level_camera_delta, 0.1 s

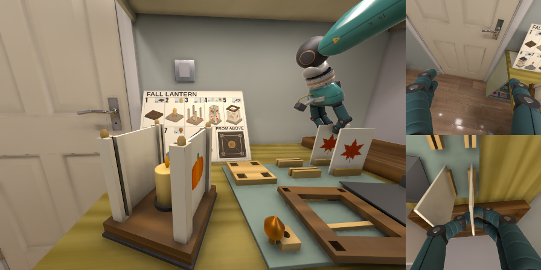R 401 82 410, 49 87 7, -9 -3 100, 0, tips 0 -10 145, 12 7 146, -12 6 147. L -472 -102 117, -15 64 75, 98 -1 21, 126, tips 0 75 145, 12 -74 147, -12 -74 147. Base. Head 0 14. Camera 214, 0 24 97, 100 0 0

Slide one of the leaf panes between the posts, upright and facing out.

R500498500500500500501t500520489i500485493m500484492 L500500500 B500500500
